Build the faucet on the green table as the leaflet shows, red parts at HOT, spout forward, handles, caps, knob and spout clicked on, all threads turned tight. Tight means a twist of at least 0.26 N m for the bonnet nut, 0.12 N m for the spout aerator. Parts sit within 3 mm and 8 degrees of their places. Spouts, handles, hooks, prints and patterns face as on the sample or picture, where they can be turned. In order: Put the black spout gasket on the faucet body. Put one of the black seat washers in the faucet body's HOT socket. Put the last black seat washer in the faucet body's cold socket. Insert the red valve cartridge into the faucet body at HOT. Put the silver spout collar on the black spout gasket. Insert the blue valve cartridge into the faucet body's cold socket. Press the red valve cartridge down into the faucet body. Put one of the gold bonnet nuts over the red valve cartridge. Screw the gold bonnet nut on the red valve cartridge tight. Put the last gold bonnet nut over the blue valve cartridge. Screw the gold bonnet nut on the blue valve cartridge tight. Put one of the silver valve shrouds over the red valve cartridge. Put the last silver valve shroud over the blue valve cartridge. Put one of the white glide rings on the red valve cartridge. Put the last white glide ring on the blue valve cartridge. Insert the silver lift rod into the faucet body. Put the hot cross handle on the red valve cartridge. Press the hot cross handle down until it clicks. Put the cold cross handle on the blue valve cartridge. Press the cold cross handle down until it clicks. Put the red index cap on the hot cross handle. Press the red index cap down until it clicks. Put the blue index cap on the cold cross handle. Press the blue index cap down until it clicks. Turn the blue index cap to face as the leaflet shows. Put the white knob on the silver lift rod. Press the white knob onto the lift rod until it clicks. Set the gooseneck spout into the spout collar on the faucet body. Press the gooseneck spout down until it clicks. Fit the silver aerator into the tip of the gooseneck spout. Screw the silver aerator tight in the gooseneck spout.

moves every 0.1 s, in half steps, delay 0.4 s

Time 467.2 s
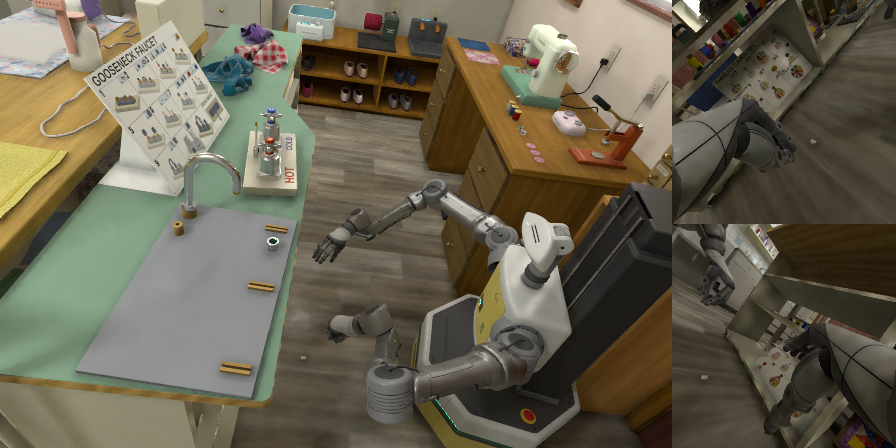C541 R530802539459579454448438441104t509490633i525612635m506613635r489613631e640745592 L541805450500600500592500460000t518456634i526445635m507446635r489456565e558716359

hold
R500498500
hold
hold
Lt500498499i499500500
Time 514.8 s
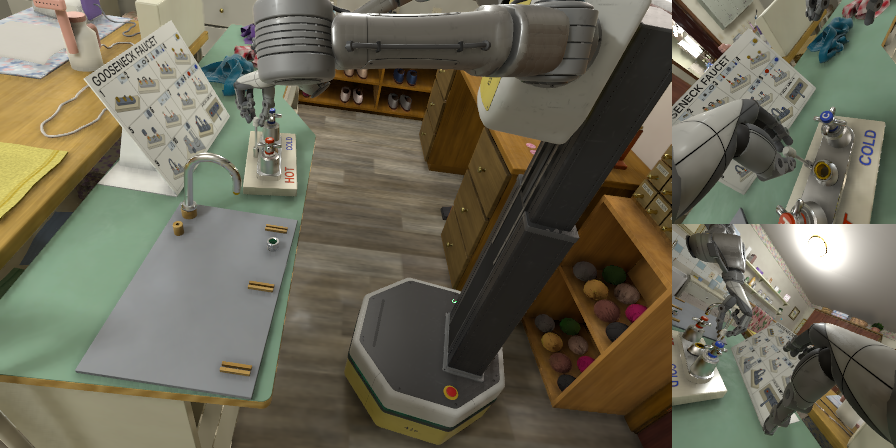C541 R469612554459579454448438441104t509490633i525612635m506613635r489613631e580556608 L466625487499600500583500444018t516465634i526430636m507433635r489454561e494544388

L503470498
L501472497r500500501
L501486497
hold
hold
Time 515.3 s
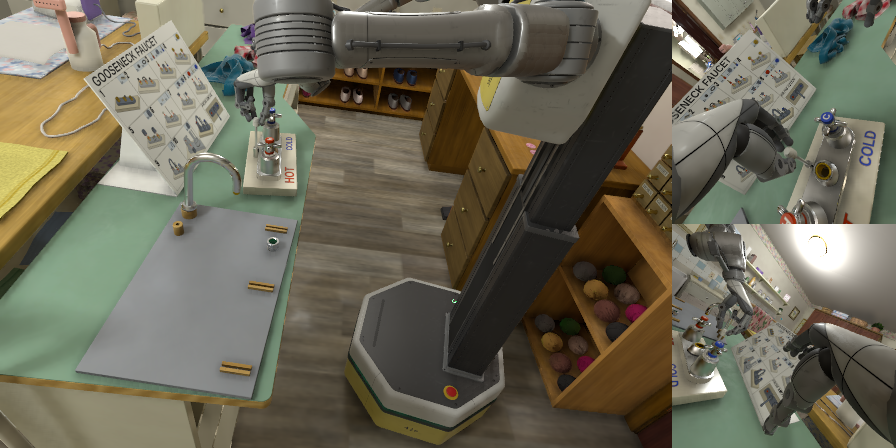C541 R469612554459579454448438441104t509490633i525612635m506613635r489613631e580556608 L467622487499600500583500444018t516466634i526432636m507433635r489457571e494542387

Lt500498500i500503500m500502500
L503498498t501496500i500506500m500505500
Lt501496500i500506500
Lt501496500i500506499m500505500
Lt501496500i500506499m500505500
Li500506500m500505500
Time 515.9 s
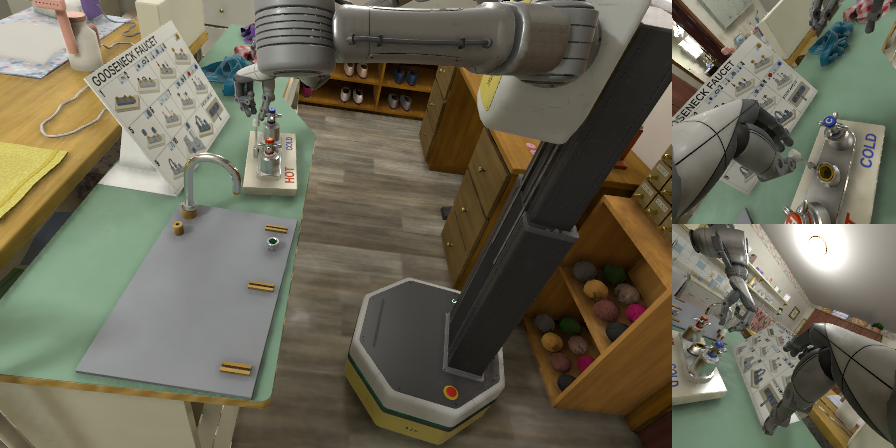C541 R469612554459579454448438441104t509490633i525612635m506613635r489613631e580556608 L466620487499600500583500444015t516465634i526434636m507434635r489457571e494541387

Lt501497500m500505500
Lt501497500i499503500m500504500
Lt501496501
hold
Lt500498499i500502499m500502499
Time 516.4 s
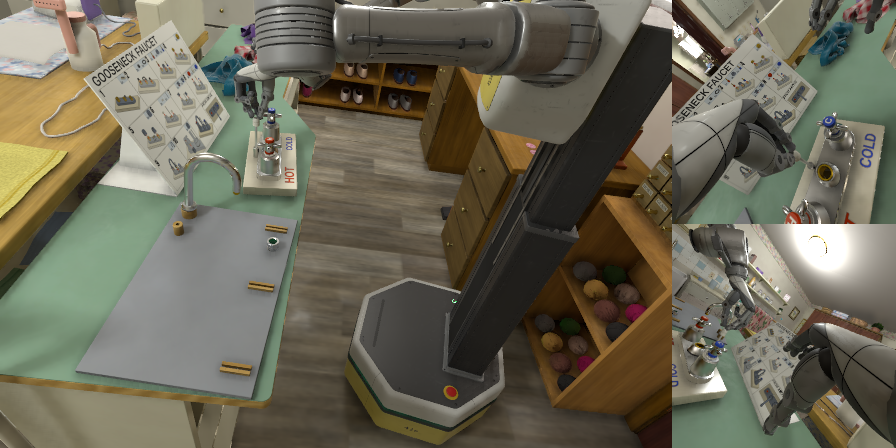C541 R469612554459579454448438441104t509490633i525612635m506613635r489613631e580556608 L467620487499600500583500444000t517459634i526443636m507442635r489457571e494541387

Lt500496498r500500499
Lt501493497i499504498m499503498r500499497
Lt500495498i499502499m499502499r500500497
Lt500496499r500500497
Lr500500497
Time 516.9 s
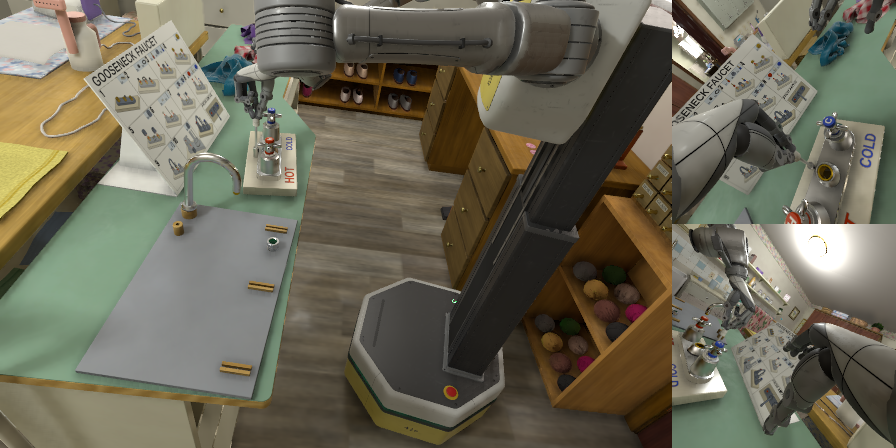C541 R469612554459579454448438441104t509490633i525612635m506613635r489613631e580556608 L467620487499600500583500444000t517456634i526445635m507446635r489457571e494541387

Lt500496499r500499498
Lt500496499
L501504497t500496499
L501510497t500496499
L502514499t500496499
